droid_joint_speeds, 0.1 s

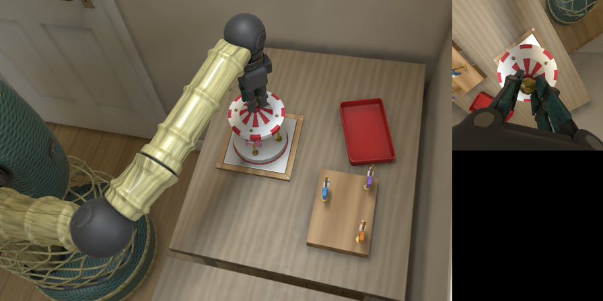R joints 118 27 80 78 114 98 -145, 824 -84 223, -1 1 -100, -27 96 1, 25. Torso joints 471. Camera 816 -785 1177, -7 51 -86, 98 -11 -15

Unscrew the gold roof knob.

[0.01, 0.01, -0.01, 0.02, -0.02, 0.00, 0.00, 0.67, 0.000]
